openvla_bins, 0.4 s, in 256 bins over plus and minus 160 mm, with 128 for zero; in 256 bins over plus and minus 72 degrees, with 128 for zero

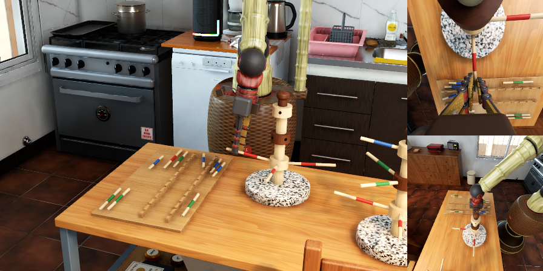R 102 36 1650, -14 90 42, -32 36 -88, 8. Base. Camera 795, 0 -92 -38

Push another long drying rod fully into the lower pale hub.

128 128 128 128 128 128 38 128 128 128
